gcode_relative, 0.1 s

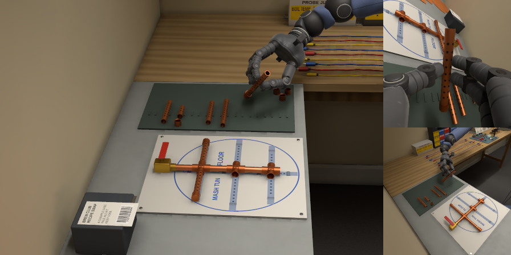R 751 -218 117, 9 95 -30, 79 12 61, 9, tips 0 -16 176, 15 15 177, -15 15 177. Base. Camera -17 1129 913, 51 -68 -52, -82 -58 -5

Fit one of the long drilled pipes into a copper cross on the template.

G91 G1 X-5.4 Y14.4 Z-1.9 A-3.9 B-6.5 C3.1 S0.0
